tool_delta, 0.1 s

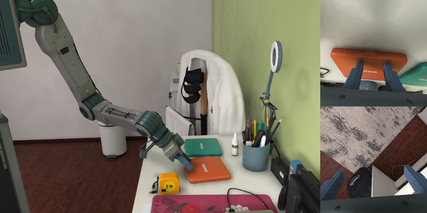R -352 323 220, 0 100 0, 74 0 67, 110. L 72 484 829, 62 78 7, -11 0 99, 37. Camera 515, -2 31 95, 100 6 0

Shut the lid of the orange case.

R499500500 L509501510500501500500
